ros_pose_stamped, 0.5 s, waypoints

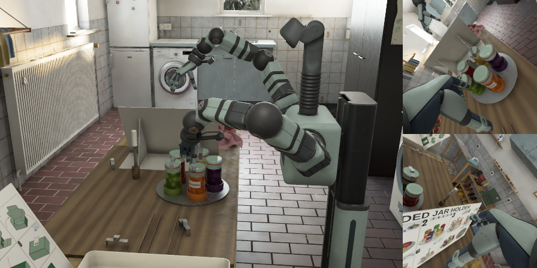R 525 -350 342, 0 0 -100, 90 43 0, 81, tips 13 -10 103, 18 89 104, 3 90 105, -11 90 102. L 440 119 187, 1 1 -100, -34 94 0, 54, tips 13 6 104, 13 -85 105, 5 -37 62, -8 -34 55. Base. Camera 277 1408 720, 9 -95 -31, -100 -10 0
right_pose: {position: {x: 0.5248, y: -0.3502, z: 0.3418}, orientation: {x: 0.534, y: 0.846, z: 0.000, w: 0.001}}
right_gripper: {position: 0.0806}
right_thumb: {thumb_x: 0.0125, thumb_y: -0.0104, thumb_z: 0.1033}
right_index: {index_x: 0.0177, index_y: 0.0890, index_z: 0.1043}
right_middle: {middle_x: 0.0033, middle_y: 0.0896, middle_z: 0.1053}
right_ring: {ring_x: -0.0105, ring_y: 0.0899, ring_z: 0.1022}
left_pose: {position: {x: 0.4405, y: 0.1190, z: 0.1867}, orientation: {x: -0.173, y: 0.985, z: 0.002, w: 0.007}}
left_gripper: {position: 0.0544}
left_thumb: {thumb_x: 0.0131, thumb_y: 0.0061, thumb_z: 0.1042}
left_index: {index_x: 0.0129, index_y: -0.0849, index_z: 0.1048}
left_middle: {middle_x: 0.0050, middle_y: -0.0368, middle_z: 0.0623}
left_ring: {ring_x: -0.0083, ring_y: -0.0340, ring_z: 0.0552}
base: {forward: 0.0000, left: 0.0000, turn_left: 0.000}

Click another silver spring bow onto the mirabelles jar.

right_pose: {position: {x: 0.5248, y: -0.3496, z: 0.3420}, orientation: {x: 0.534, y: 0.845, z: 0.000, w: 0.002}}
right_thumb: {thumb_x: 0.0125, thumb_y: -0.0103, thumb_z: 0.1033}
right_index: {index_x: 0.0178, index_y: 0.0890, index_z: 0.1043}
left_pose: {position: {x: 0.4444, y: 0.2408, z: 0.1169}, orientation: {x: -0.243, y: 0.970, z: -0.002, w: 0.001}}
left_gripper: {position: 0.0546}
left_thumb: {thumb_x: 0.0132, thumb_y: 0.0070, thumb_z: 0.1042}
left_index: {index_x: 0.0129, index_y: -0.0847, index_z: 0.1049}
left_middle: {middle_x: 0.0050, middle_y: -0.0368, middle_z: 0.0624}
left_ring: {ring_x: -0.0084, ring_y: -0.0337, ring_z: 0.0552}
base: {forward: 0.0000, left: -0.0002, turn_left: 0.000}
